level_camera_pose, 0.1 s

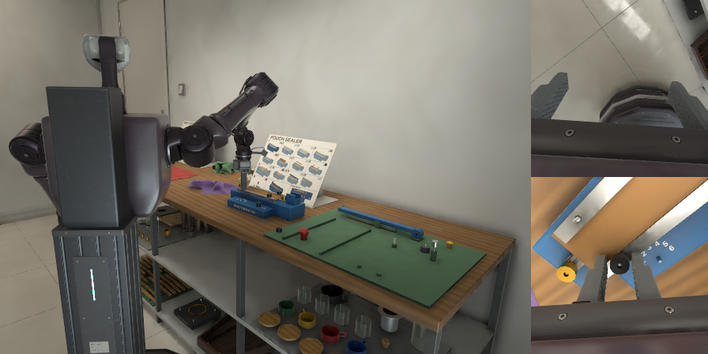R -85 393 1458, 0 100 0, 16 0 -99, 26. L -639 589 1470, 0 100 0, 100 0 7, 110. Base. Camera 1237, 0 23 97, 100 -2 0
R479598614500600500516500401026 L340647618500600500600500507110 B500500500

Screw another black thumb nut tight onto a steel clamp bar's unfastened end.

R479598614500600500524500403026 L340647617500600500600500507110
